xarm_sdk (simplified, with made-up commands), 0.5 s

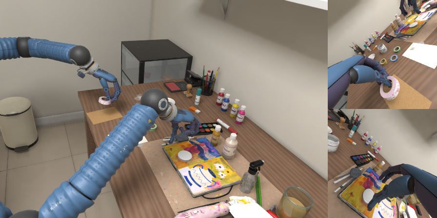R 989 -338 874, 18 3 -98, 98 1 19, 71, tips 15 -2 142, 24 84 142, 6 84 142, -9 31 71. L 812 37 852, 5 -14 -99, -97 21 -8, 8, tips 15 -32 144, 22 -55 141, 6 -55 141, -10 -51 137. Camera 561 -952 1453, 41 74 -53, 90 -43 10
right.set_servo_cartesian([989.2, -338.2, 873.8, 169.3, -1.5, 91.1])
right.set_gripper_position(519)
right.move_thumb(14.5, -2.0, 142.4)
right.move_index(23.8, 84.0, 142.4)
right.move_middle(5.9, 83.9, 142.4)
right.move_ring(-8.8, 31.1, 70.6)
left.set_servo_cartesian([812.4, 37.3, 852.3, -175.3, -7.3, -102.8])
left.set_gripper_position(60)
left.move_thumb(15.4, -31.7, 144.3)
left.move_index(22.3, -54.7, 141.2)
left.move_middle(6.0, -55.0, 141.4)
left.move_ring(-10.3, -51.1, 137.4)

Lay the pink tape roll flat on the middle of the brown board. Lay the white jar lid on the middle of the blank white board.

right.set_servo_cartesian([1012.0, -350.3, 825.1, 179.8, 0.3, 85.0])
right.set_gripper_position(520)
right.move_thumb(14.7, -1.9, 143.0)
right.move_index(23.7, 84.2, 142.4)
right.move_middle(5.8, 84.1, 142.5)
right.move_ring(-8.7, 31.1, 70.7)
left.set_servo_cartesian([811.6, 45.7, 807.6, -163.3, -0.1, -105.2])
left.set_gripper_position(0)
left.move_thumb(16.7, -40.8, 143.8)
left.move_index(21.5, -49.3, 139.1)
left.move_middle(5.8, -52.4, 140.2)
